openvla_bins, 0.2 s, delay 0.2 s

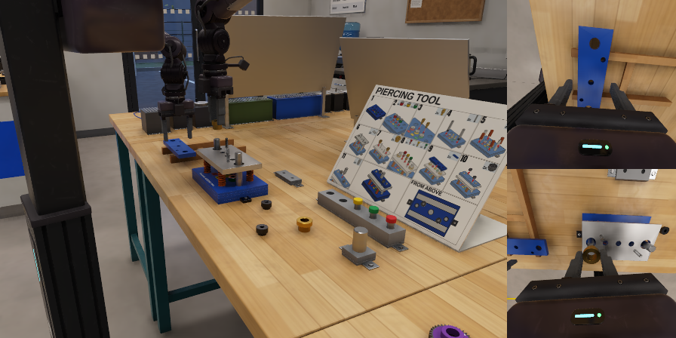R -102 -139 1103, 1 95 32, 55 26 -79, 33. L -257 -111 1337, 1 95 32, 90 -15 41, 72. Base. Camera 403, -1 -94 -33

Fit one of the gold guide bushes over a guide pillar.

128 130 128 128 128 128 43 128 128 128 128 128 128 167 128 128 128
